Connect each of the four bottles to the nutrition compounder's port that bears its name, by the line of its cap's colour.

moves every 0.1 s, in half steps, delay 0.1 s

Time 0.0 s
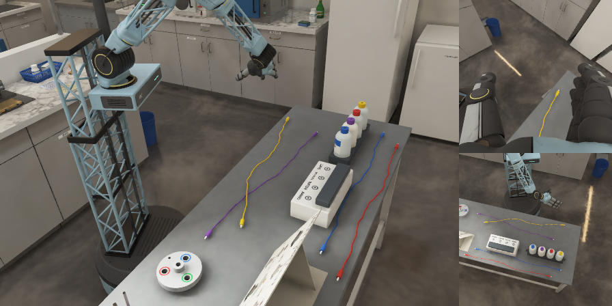C532 R524671705493561579598490516152t500408676i530590678m500590678r470590678e457542621

hold
Ri500503499r500503499
Ri500513494r500513494
Ri500520490r500520490
Ri500527483r500527483
Ri500521485r500521485
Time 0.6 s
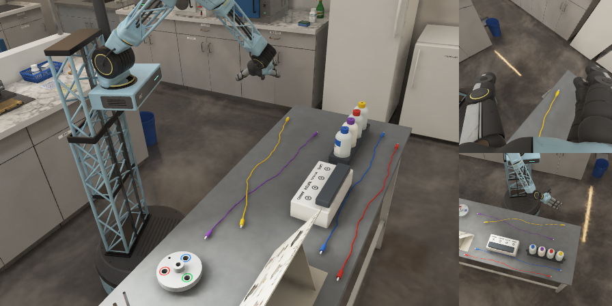C532 R524671705493561579598490516152t500407676i530610668m500590678r470610668e457542621

Ri500513489r500513489
Ri500507494r500507494
hold
hold
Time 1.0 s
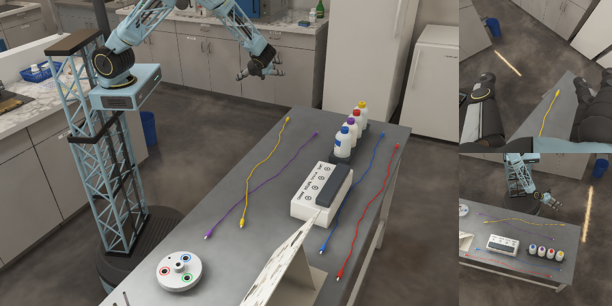C532 R524671705493561579598490516152t500407676i530625657m500590678r470625657e457542621

R500504500
R500516500e500516500
R500532500e500534500
R500546500e501544498
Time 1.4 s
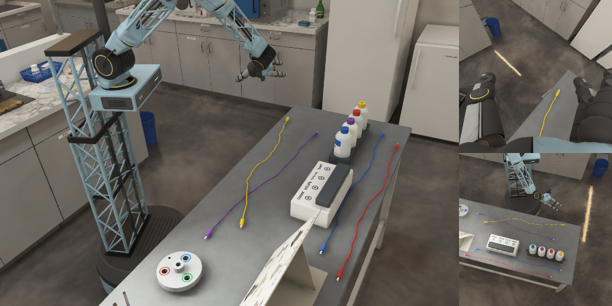C532 R524675705493561579598491516152t500407676i530625657m500590678r470625657e458546621

R500550500e505548498
R500548500e503546499
R500542500e500542500
R498538499e498540499
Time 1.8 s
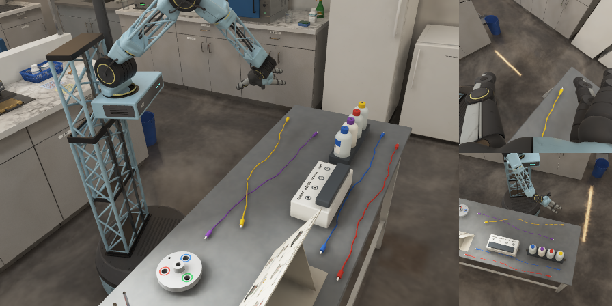C532 R524686705493561579598491516152t500407676i530625657m500590678r470625657e458556621

R498538499e498538499
R500538500e499538502
R500532500e496534503
R500516500e494522504
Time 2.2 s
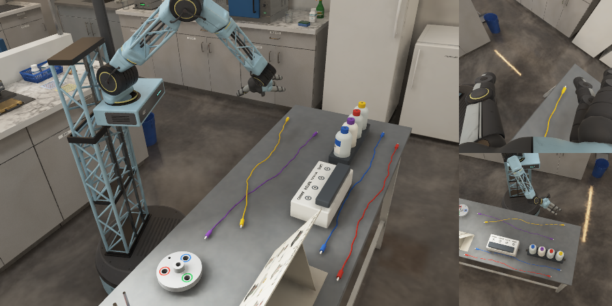C532 R524694705493561579598491516152t500407676i530625657m500590678r470625657e458564621

hold
hold
hold
hold
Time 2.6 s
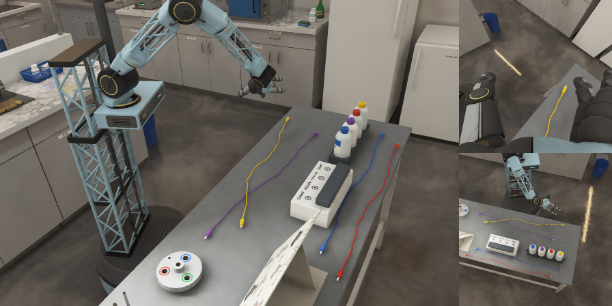C532 R524694705493561579598490516152t500407676i530625657m500590678r470625657e457565621

hold
B500500504
B500500513
B500500525
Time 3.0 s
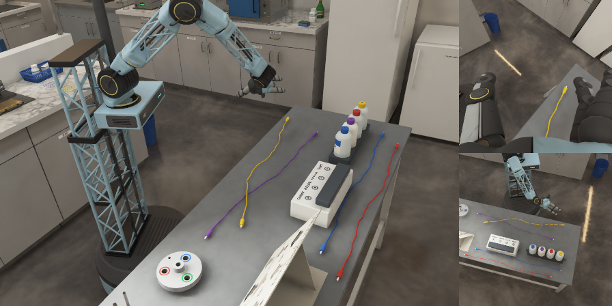C532 R523694708492561579598490518152t500407676i530625657m500590678r470625657e458565623

R498500504 B500500536
R498500504 B500500546
B500500555
R499500502 B500500563
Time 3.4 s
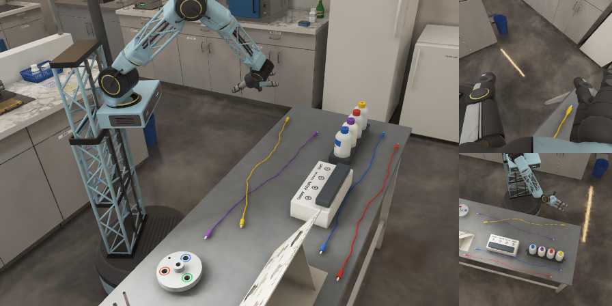C532 R515694730481561577595490531152t500407676i530625657m500590678r470625657e462565637

B500500568
R499500502 B500500571
B500500572
B500500572
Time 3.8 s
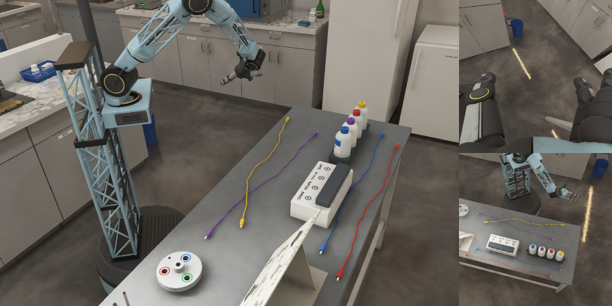C532 R495694763465561571586491550152t500407676i530625657m500590678r470625657e464565660

B500500569
B500500564
B500500558
B500500550
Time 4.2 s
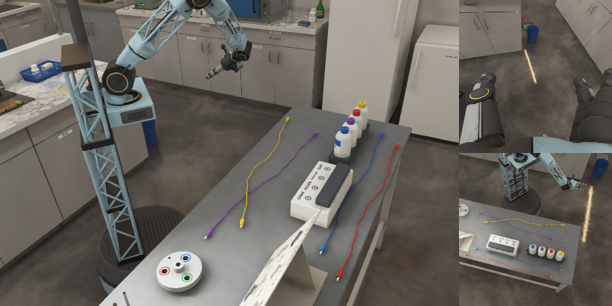C532 R472694789452561563574491566152t500407676i530625657m500590678r470625657e461565682

R501500498 B500500540
B500500529
B500500518
R504500497
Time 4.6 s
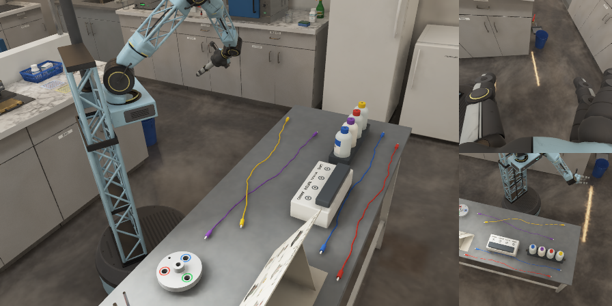C532 R459694799446561558568491573152t500407676i530625657m500590678r470625657e458565692

B506500501
B515500499
B524500500
B533500500
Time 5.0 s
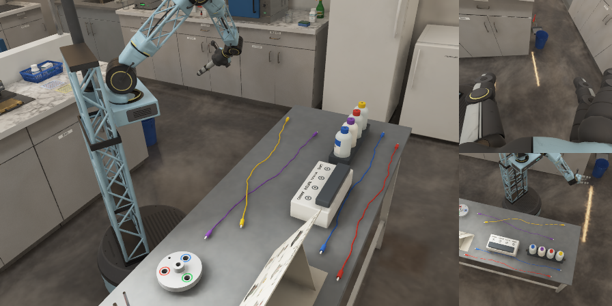C532 R464694802446561558568490573152t500407676i530625657m500590678r470625657e463565694

B542500499
B549500499
B555500499
B561500499
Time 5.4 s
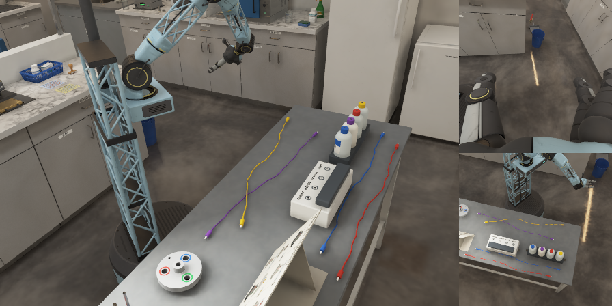C532 R483694811446561558568490573152t500407676i530625657m500590678r470625657e482565704

B565500500
B567500500
B568500499
B568500499
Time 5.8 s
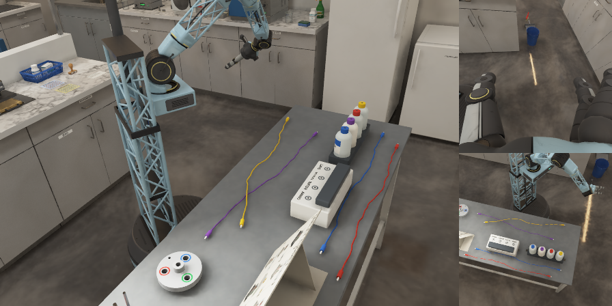C532 R509694825446561558568490573152t500407676i530625657m500590678r470625657e508565717

B566500500
B563500500
B559500499
B553500499
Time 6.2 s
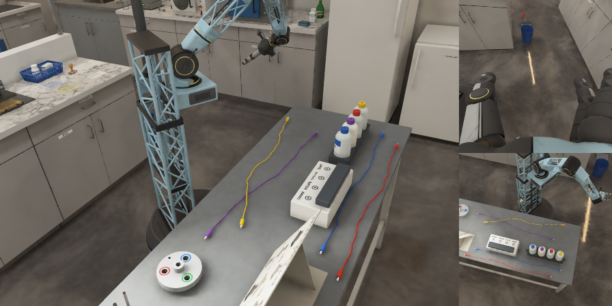C532 R534694837446561558568491573152t500407676i530625657m500590678r470625657e532565730

B546500500
B539500500
B530500500
B520500500
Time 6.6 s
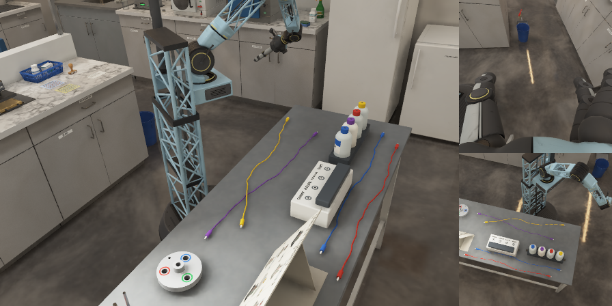C532 R550694845446561558568491573152t500407676i530625657m500590678r470625657e548565738

B511500500
B503500497
B500500489
B500500477
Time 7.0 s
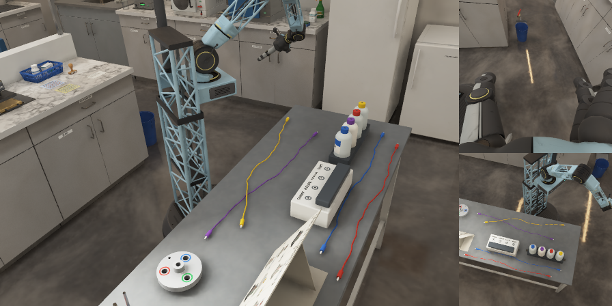C532 R553694845447561559569491572152t500407676i530625657m500590678r470625657e551565738

R504500497 B500500466
B499500455
B500500446
R501498498 B500500439
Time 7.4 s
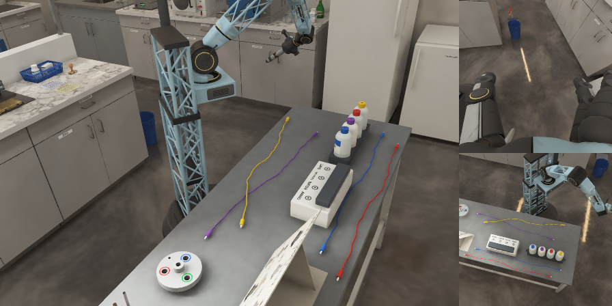C532 R571694830455561565578490562152t500407676i530625657m500590678r470625657e554565724

R504500497 B500500434
B500500429
B500500427
B500500428
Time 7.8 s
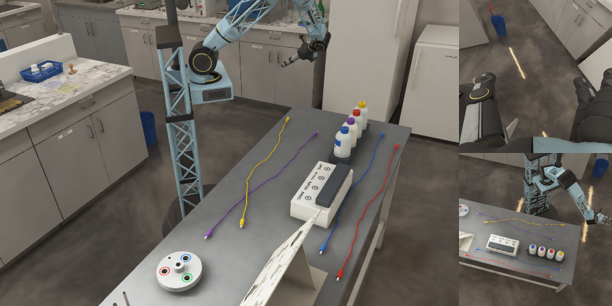C532 R595694800470561573589491545152t500407676i530625657m500590678r470625657e555565701

B500500431
B500500435
B500500441
B500500449
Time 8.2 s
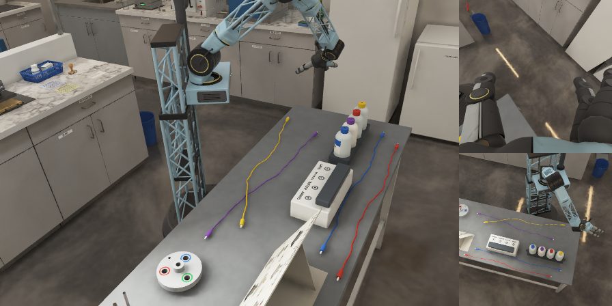C532 R610694769485561578596491526152t500407676i530625657m500590678r470625657e552565679

R499500502 B500500458
R498500504 B500500469
B500500481
B500500492
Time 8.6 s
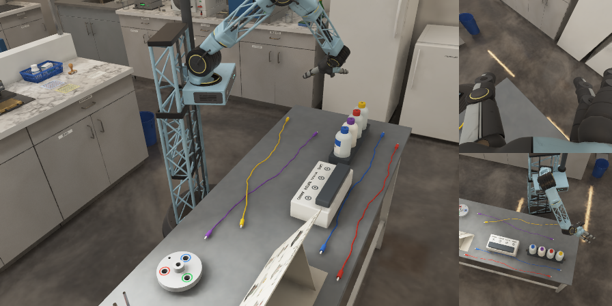C532 R616694753493561579598490516152t500407676i530625657m500590678r470625657e549565669

R498500504
hold
hold
hold
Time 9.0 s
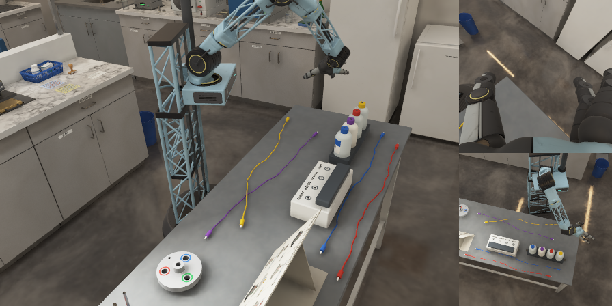C532 R616694753493561579598490516152t500407676i530625657m500590678r470625657e549565668

R513500488496498498500t500503500m500497500
R527500478495496497500t500507500m500493500
R541498467490492497500t500509500m500491500
R552500459488490496500t500510499m500490499
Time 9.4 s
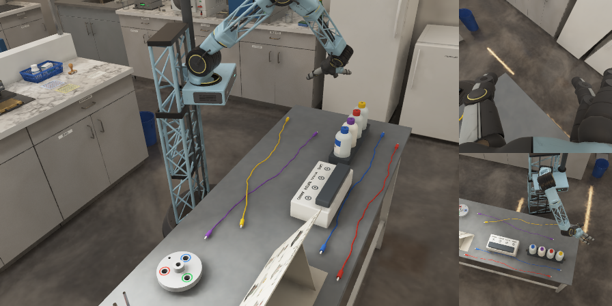C532 R621694748491564576597490520145t500414676i530625657m500583679r470625657e550566670

R556500456487490495500t500510499m500490499
R554500456487490495500t500508500m500490500
R554500456487490495500t500507500m500490500
R556500456488492494500t500506500m500490500
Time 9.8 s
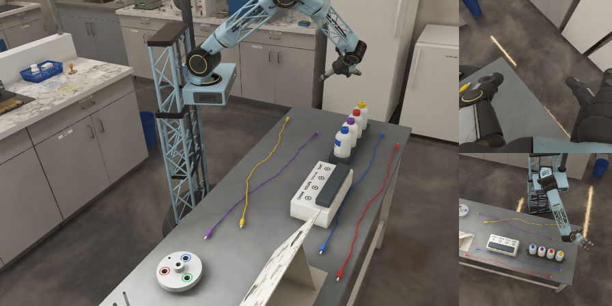C532 R633695738488572569595489529122t500425676i530625657m500570678r470625657e555570674

R556500456488492494500t500507500m500489500
R554500456487490495500t500507500m500489500
R554500456487490495500t500508499m500489500
R554500456488492494500t500508500m500489500
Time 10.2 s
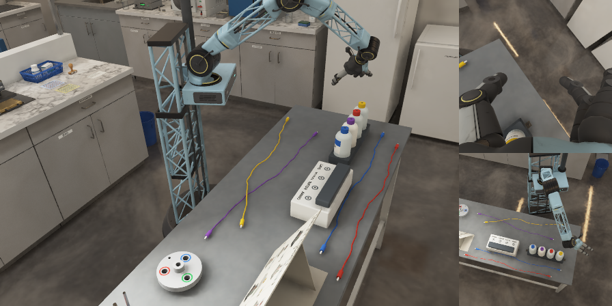C532 R645695728486578560592489537100t500433676i530625657m500556678r470625657e559575676

R554500456488490494500t500509500m500489498
R556498456485490495500t500509500m500488493
R555500458485490495500t500509500m500489488
R554500460488492494500t500509500m500490485
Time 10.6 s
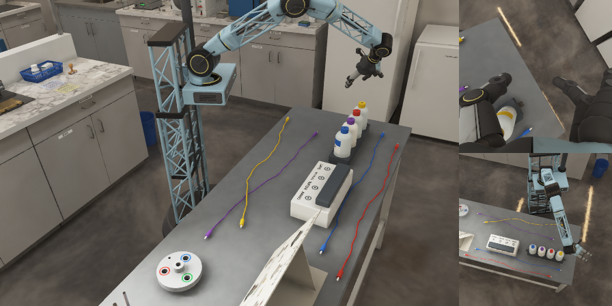C532 R657695718485585551589489545075t500442676i530625657m500541671r470625657e565582679

R554500456488492494500t500509499m500490489
R554502456487490495500t500510495m500490494
R553506457487490495500t500511490m500492498
R551510456485490495500t500511486m500497500
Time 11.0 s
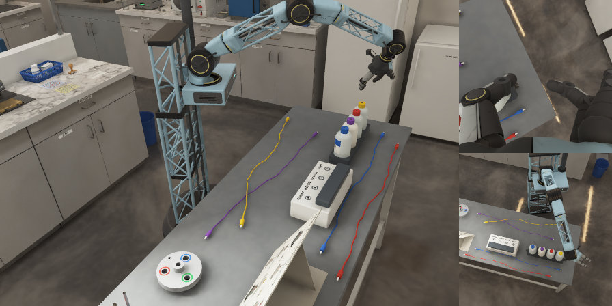C532 R669695708484589542585491552050t500455672i530625657m500529660r470625657e571593681

R547516452486490493500t500510486m500497500
R542522452486488493500t500509491
R533532452485490495500t500508496
R523542454485490495500t500507499
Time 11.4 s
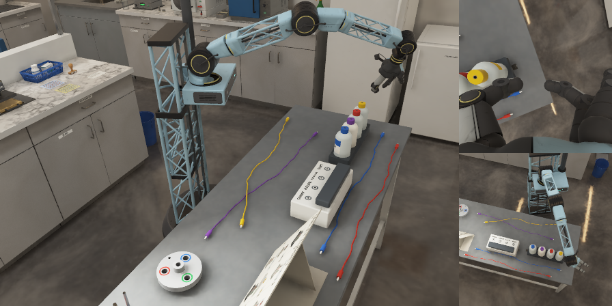C532 R678700697485594531580493560035t500467657i530625657m500526660r470625657e577605683

R513552457488490494500t500497504i500499501m500496499r500499501
R501558462489492495500t500503501i500500501m500500501r500500501
R495558466489494495500m500501501
R492558471491494495500m500502500
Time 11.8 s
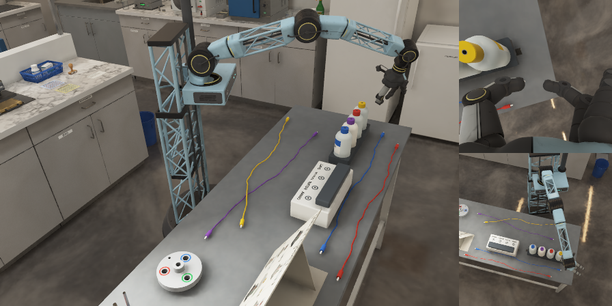C532 R679713688487597522576496565031t500470659i530625657m500525660r470625657e578610682

R492556476492494498500
R492554480494496499500
R492550485496498498500i500501499r500501499
R490546488
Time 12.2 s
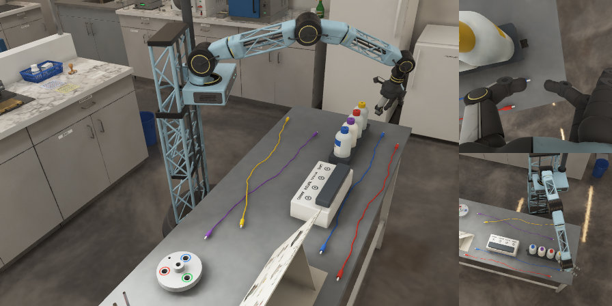C532 R678725684487598517573498568031t500472658i530623658m500526660r470623658e579613681

R491544491
R494542495i500502498r500502498
R493536496
R495530497
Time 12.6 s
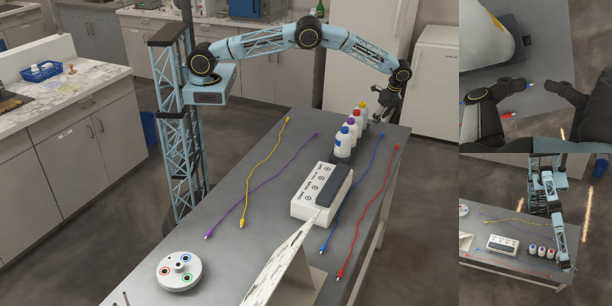C532 R676734683487598517574498568030t500472658i530623659m500526660r470623659e580617680

R496518500
hold
hold
hold
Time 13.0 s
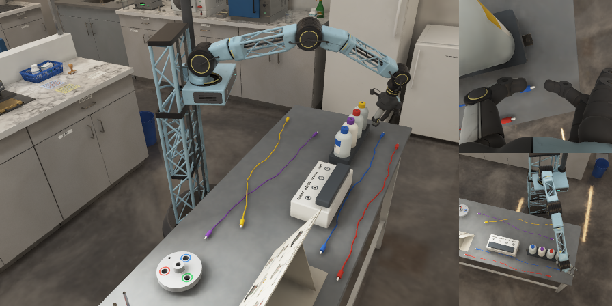C532 R675736683487598517574498568030t500472658i530623659m500526660r470623659e580617680

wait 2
R501500498
hold
R499500497
hold
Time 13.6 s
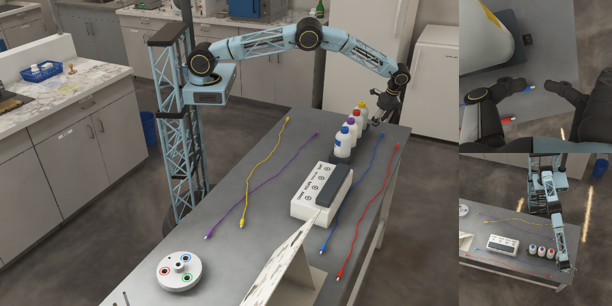C532 R676736682487598517574498568030t500472658i530623659m500526660r470623659e580618680

hold
hold
R500518496t500499500
R501536489
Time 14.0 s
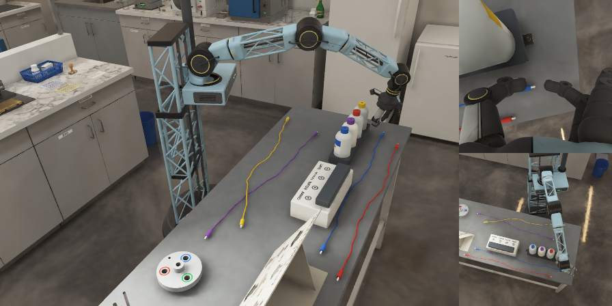C532 R675737682487598517573498568030t500472658i530623659m500526660r470623659e580619680

R501550485
R501554485498498499500
R502546487497498496500
R506532492497496496500
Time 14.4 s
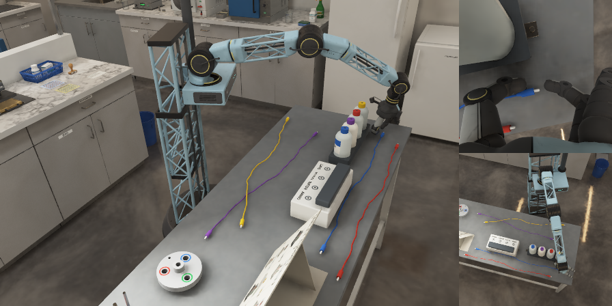C532 R676748679488598516573498568031t500471658i530623659m500526660r470623659e582627678

R513514491495494493500
R520508488490492488500r500502498
R522506484490490488500r500503497
R522506482489488490500m500501501
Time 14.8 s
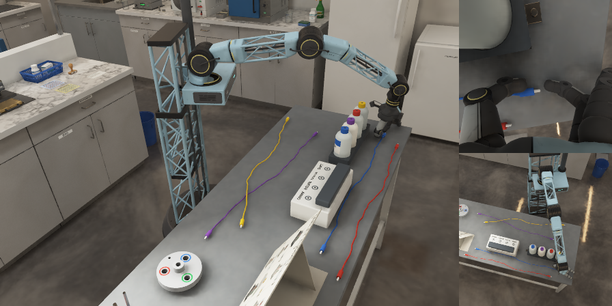C532 R680750676493599510569497573030t500472657i530623659m500526660r470622659e582627680

R524504483490488488500t500498502
R523504485488488487500
R523504485489490486500
R523504485491490487500t500498502
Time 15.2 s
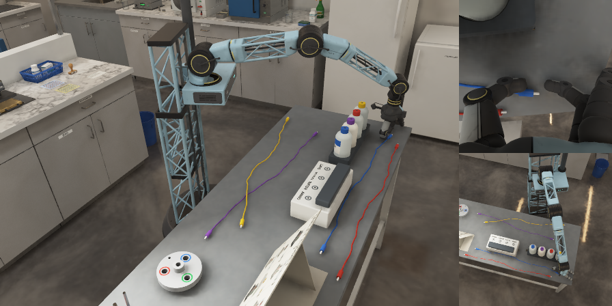C532 R685750673501600502562498578031t500472657i530623659m500526660r470622659e582626682

R523504485491488487500
R521502486491488487500t500497502
R516492490494492490500m500501500
R510476494495494493500e495472509
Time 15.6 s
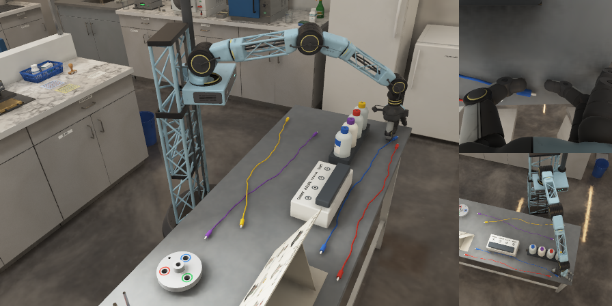C532 R689749670510599496556498583033t500471658i530623659m500527660r470622659e582623683

R501458498498492495500t500500501e490454506
R496450500501488494500t500501499
R496466496500478491500m500499500
R499486493501470489500t500501499
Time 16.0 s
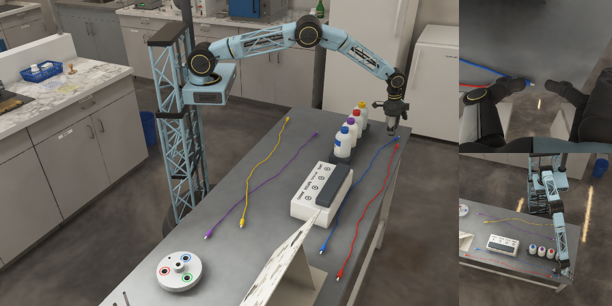C532 R690741669516599497546496588033t500470658i530623659m500527660r470622659e579613682

R499494493501466489500
R501494489502464487500
R501494489501464485500
R499496488500464487500
